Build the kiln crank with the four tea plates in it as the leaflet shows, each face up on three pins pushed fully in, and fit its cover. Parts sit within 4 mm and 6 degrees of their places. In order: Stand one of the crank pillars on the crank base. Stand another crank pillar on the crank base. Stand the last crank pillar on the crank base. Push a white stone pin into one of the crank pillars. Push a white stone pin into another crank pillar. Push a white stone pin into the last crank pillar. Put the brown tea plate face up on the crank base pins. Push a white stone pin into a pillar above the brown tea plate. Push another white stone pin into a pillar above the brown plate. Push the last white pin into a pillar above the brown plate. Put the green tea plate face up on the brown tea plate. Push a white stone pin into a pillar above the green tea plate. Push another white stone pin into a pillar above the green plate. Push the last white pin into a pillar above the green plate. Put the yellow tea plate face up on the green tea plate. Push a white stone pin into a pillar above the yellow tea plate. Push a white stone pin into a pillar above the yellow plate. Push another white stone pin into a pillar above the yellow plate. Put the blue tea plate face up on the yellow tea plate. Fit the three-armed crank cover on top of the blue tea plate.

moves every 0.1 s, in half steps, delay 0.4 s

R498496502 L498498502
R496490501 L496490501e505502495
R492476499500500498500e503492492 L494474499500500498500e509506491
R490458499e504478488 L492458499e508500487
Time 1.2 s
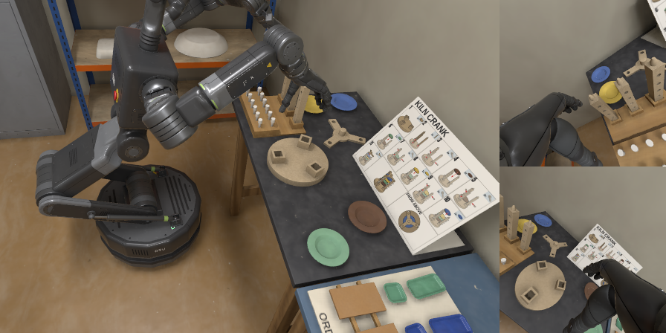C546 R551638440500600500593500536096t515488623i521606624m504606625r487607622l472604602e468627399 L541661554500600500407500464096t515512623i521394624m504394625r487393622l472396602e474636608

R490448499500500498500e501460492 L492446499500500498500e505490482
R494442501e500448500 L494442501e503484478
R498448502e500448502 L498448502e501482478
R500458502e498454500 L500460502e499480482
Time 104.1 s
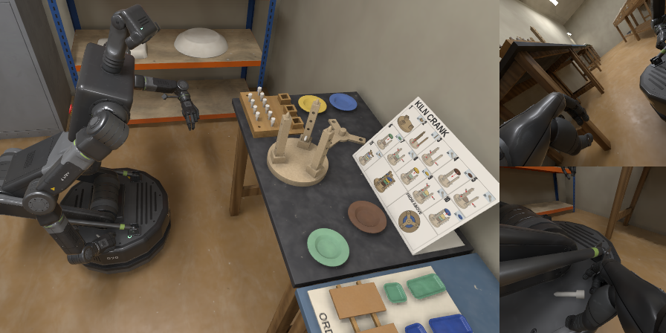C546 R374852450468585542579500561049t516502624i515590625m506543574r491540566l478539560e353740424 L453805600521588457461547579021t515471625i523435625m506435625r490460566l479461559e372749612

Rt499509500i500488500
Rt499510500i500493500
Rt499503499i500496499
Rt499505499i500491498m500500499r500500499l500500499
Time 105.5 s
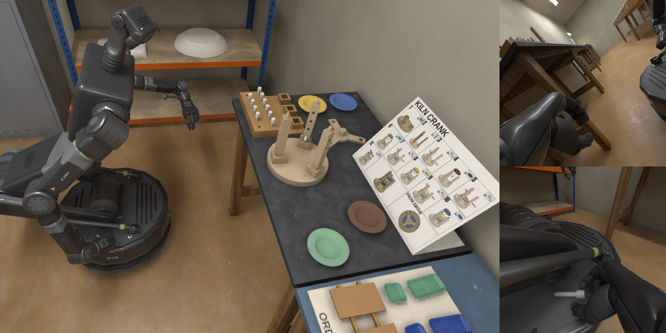C546 R374852450468585542579500561015t517524624i516566625m506543575r490540566l479539560e353740424 L453805600521588457461547579021t515471625i523435625m506435625r490460566l479461559e372749612

Rt498495501i499505501m500500502r500500502l500500502
Rt498494502i499507502m500500502r500500502l500500502
Rt498493502i499507502m500500502r500500502
Rt498494502i499506502m500500502r500500501l500500501
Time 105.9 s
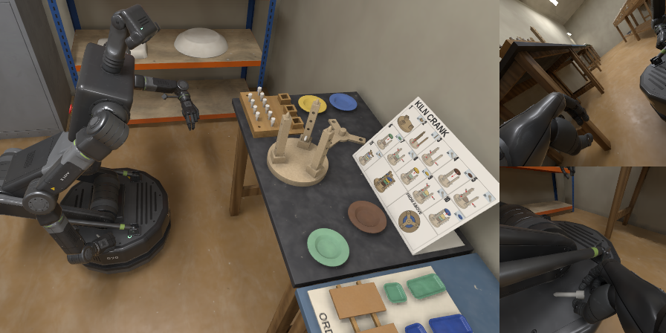C546 R374852450468585542580500560006t516531623i516561624m506543572r490540564l479539558e353740424 L453805600521588457461547579021t515471625i523435625m506435625r490460566l479461559e372749612

hold
Rt498495501
Ri499504501
hold
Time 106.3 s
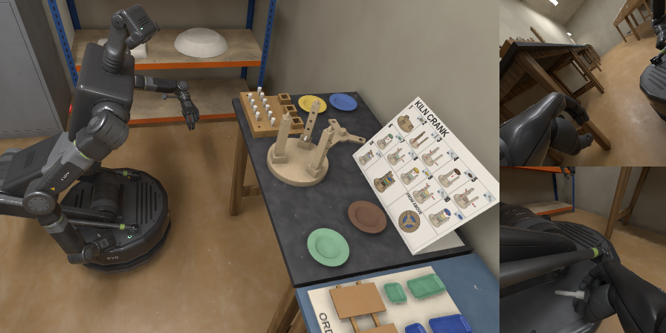C546 R374852450468585542580500560009t516530624i515564625m506543573r490540565l478539559e353740424 L453805600521588457461547579021t515471625i523435625m506435625r490460566l479461559e372749612

R500504500t498496501
hold
Rt497496500
Ri499504500
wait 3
Rt497497500
hold
Rt497498501
hold
hold
Rt496498500i499502500
Ri499501500
Rt496498500
hold
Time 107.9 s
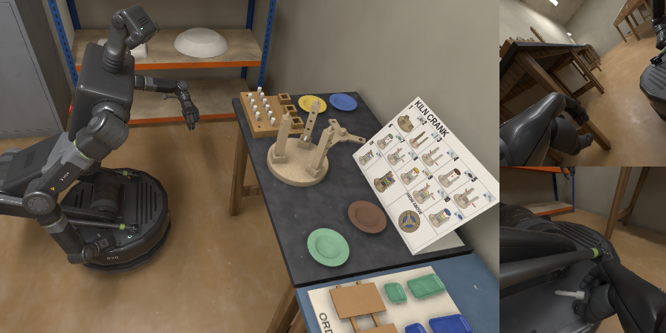C546 R374852450468585542580500560013t516527625i515567626m506543575r490540566l478539560e353740424 L453805600521588457461547579021t515471625i523435625m506435625r490460566l479461559e372749612

Rt496499500i499500500
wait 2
Ri500499501
hold
Ri500499500
Rt496500500
hold
R498504500
R498500500i500499500
R500500500
hold
Rt497500499
Rt498500499
